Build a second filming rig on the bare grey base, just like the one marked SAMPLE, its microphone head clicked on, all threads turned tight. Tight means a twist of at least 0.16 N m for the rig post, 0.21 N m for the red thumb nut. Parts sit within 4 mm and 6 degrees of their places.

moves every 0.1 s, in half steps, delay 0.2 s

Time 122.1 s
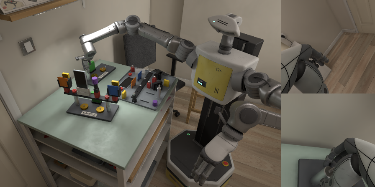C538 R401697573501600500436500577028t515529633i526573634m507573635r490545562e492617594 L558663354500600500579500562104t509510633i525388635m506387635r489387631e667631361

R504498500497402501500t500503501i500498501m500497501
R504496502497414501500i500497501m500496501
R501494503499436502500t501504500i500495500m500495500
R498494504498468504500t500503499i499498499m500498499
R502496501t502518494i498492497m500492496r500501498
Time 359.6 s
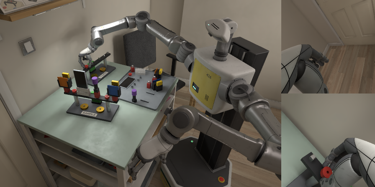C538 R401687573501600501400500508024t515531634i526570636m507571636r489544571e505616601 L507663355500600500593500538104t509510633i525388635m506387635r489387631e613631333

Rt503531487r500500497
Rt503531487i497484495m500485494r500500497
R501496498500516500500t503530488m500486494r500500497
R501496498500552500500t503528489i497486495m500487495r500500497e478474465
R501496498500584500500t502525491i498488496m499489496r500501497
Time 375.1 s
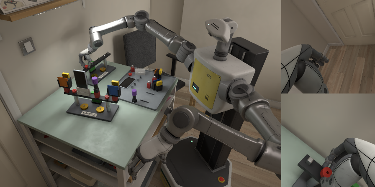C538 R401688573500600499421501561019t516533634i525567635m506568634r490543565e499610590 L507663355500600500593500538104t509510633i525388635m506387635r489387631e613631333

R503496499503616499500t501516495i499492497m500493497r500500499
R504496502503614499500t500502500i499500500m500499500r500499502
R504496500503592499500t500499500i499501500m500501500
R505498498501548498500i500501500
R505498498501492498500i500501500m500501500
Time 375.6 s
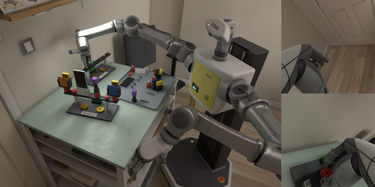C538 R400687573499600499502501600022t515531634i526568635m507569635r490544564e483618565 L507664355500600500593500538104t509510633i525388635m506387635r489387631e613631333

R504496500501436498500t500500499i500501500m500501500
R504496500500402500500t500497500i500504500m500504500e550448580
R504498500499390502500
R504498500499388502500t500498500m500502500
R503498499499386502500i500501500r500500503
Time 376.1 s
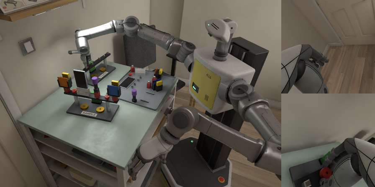C538 R401687573501600500464500593027t515529634i526572635m507573635r490543565e491611579 L507664355500600500593500538104t509510633i525388635m506387635r489387631e613631333

R502498501498390499500t500503500i500498500m500497500r500500507
R502498501498398499500i500496500m500496500
R502498501497410501500m500496500
R501496503498444504500t500503500i500496500m500501500
hold
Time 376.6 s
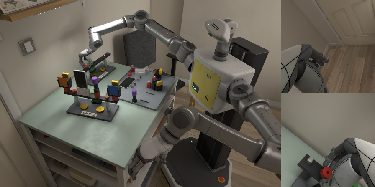C538 R401688573502600501403501522025t515530634i526570635m507571635r490543571e504615599 L507663355500600500593500538104t509510633i525388635m506387635r489387631e613631333

Rt501515496i499493498m500492497r500500498
Rt503532488i497486495m499483494r500500497
R503498499497506501500t505541480i497480492m499479491r500500497
R503498499498538499500t504537483i497482493m499484492r500500497e485478473
R503498499500572500500t503530488i497485495m500486495r500500497
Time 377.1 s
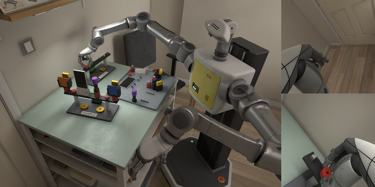C538 R401687573500600500400500507019t516533634i525567635m506568634r490543569e506616601 L507664355500600500593500538104t509510633i525388635m506387635r489387631e613631333

R501496498502596501500t502526490i497486495m500487495r500500497
R500496500503608499500t502526490r500500497
R502498501503614499500t502524491i498488496m500488495r500501497
R502498501503614499500t501520493i498490497m500491496
R502496501503614499500t500510498i499495499m500495499r500500499
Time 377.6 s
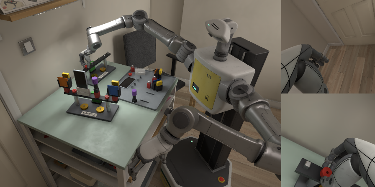C538 R401687573500600499432501573019t516533634i526567635m506568635r490544565e495610584 L507664355500600500593500538104t509510633i525388635m506387635r489387631e613631333

R504498502503614499500t500501500i501500500m499500500r500499502
R504498500501584498500t500501500i500501500m500501500
R505498498501538498500t500501499
R506498501501480498500i499501500m500501500
R506498501500426500500t500499500i500502500m500501500e535448558
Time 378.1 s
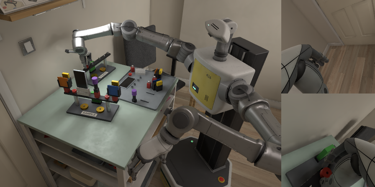C538 R400687573500600499514501599022t515531634i526569635m506570635r490543565e482620563 L507664355500600500593500538104t509510633i525388635m506387635r489387631e613631333

R504498500500398500500t499495500i500505500m500505500
R504498500500388500500t499495500i500505500r500500503
R503498499499386502500m501503500r500500505
R503498499497386501500t500501500i499500500r500500505
R503498499497392501500t501505500i500496500m501496500
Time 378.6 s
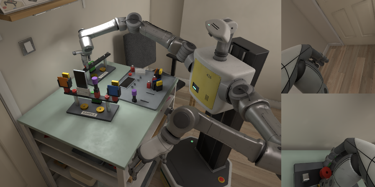C538 R401687573501600501443500582032t515526634i526574635m506575635r490543567e495610585 L507663355500600500593500538104t509510633i525388635m506387635r489387631e613631333

R504498502497398501500i500495500
R502496501499416502500t501504500i500495500m500496500r500500501
R501496503498452504500t501503500i500496500m500501500
R502496501496482503500t500501500i500499500m500499500
Rt502519494i499491497m499491496r500501498
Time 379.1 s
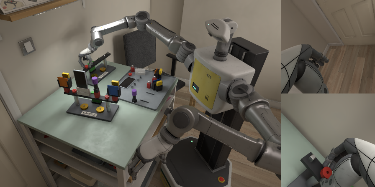C538 R401687573501600501400501509024t515531634i526570635m507571635r490543571e505616600 L507663355500600500593500538104t509510633i525388635m506387635r489387631e613631333

Rt503531487i498485494m499484493r500500497
Rt503528489i498486495m499487495r500500497
R503496499500510500500t503529489i497485495m500487495r500500497
R501498498500544500500t503532487i497484494m500485494r500500497e481476469
R501498498500578500500t503530488i497484495r500500497
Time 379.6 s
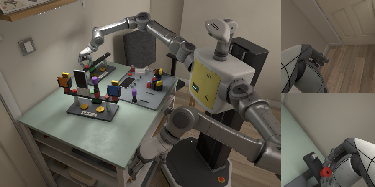C538 R401688573500600500400500506019t516534633i526568635m506569634r490543568e506616601 L507663355500600500593500538104t509510633i525388635m506387635r489387631e613631333

R503496499503596499500t503529489i498485495m499487495r500500497
R500498500503602499500t502522492i498489496m499490496
R502498501503606499500t500508498i499496499m500496499r500500501
R502496501503598499500t500499500i499501500m501500500r500500502
R503498499503562499500m500501500
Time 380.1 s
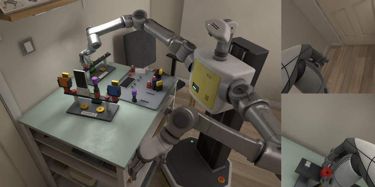C538 R401687573500600499431501572019t516533634i526567635m507569634r490544564e495610584 L507664355500600500593500538104t509510633i525388635m506387635r489387631e613631333

R504498500503516499500i500501500
R505498503503462499500t500500499i500501500m500500499e516490520
R505498503500422500500t500498500i500503500m500502500
R506498501500402500500t500497500i500504500m500503500
R504498502500398500500
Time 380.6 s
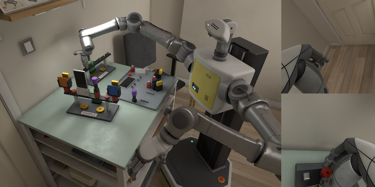C538 R401687573500600500444500583024t515530634i526570635m507571634r489544566e495610584 L507664355500600500593500538104t509510633i525388635m506387635r489387631e613631333

R502500501498398499500m500501500r500500501
R501498498497406501500t500499500i500501500r500500503
R501494503498438504500t500499500r500500504
R501494503498474504500
Ri500501500r500500502
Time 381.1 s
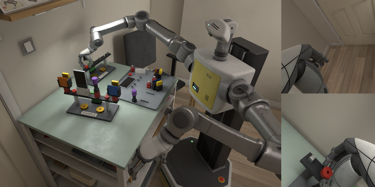C538 R401688573501600501401501511030t515528634i526574635m507574635r489544568e505616600 L507663355500600500593500538104t509510633i525388635m506387635r489387631e613631333

Ri500499500
Rt500503500i500495500m500496500r500500501
Rt501507501i500492500m500493501
Rt502510501i499495500m500490501
Rt500499500i499495500m500496500
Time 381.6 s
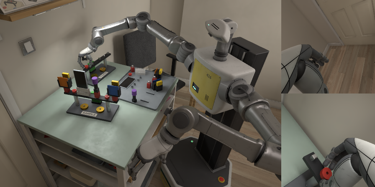C538 R401687573500600500400500506027t515529634i526571635m507572635r489544571e505616601 L507664355500600500593500538104t509510633i525388635m506387635r489387631e613631333

Rt501514495i498493497m499494496r500500499
Rt503531487i498484494m499486492r500500497
Rt506545478i497478491m499479489
R504496500500502500500t505542480i497480492m499481490r500500497
R503496499500516500500t504535485i496484494m499483492r500500497
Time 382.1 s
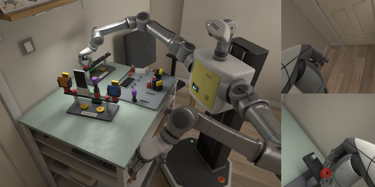C538 R401688573500600500400500506019t516532634i526567635m507568635r489544569e506616601 L507664355500600500593500538104t509510633i525388635m506387635r489387631e613631333

R503496499500532500500t503531487i496486495m498484493r500500497e487480477
R502496501500540500500t503531487r500500497
R502496501502544501500t504535485i497483494m499482492r500501497
R504496500502544501500t504539481i497481492m499480490r500501497
R504496500500544500500t505543478i496479491m499478489r500501497
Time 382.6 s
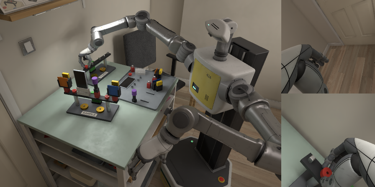C538 R401687573500600500405500532019t516533634i526566635m506568635r489544564e503612596 L507664355500600500593500538104t509510633i525388635m506387635r489387631e613631333

R502496501500544500500t505542478
R502496501503542499500t505542479r500501498
R503496499503542499500t505542479
R503496499500544500500t505542479r499502499
R504496502500544500500t505542479
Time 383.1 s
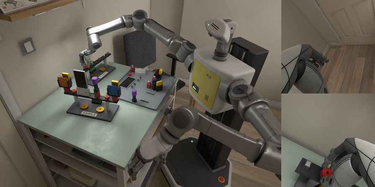C538 R401687573500600500422500563017t516534633i527566635m505567635r489545561e498610588 L507664355500600500593500538104t509510633i525388635m506387635r489387631e613631333

R504496502500542500500t504542479
R504496500501528498500t504542478
Rt504542478
R504496500500504500500t504542478
Rt504542479
